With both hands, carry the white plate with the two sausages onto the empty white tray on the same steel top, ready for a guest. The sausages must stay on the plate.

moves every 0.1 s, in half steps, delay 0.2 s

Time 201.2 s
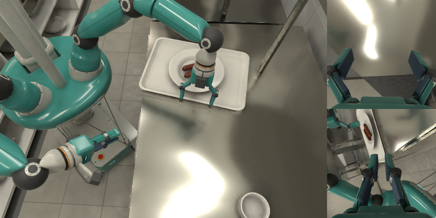C561 R469654310564548560465588467012e374602312 L536666350493595470597500476095e482610410

done
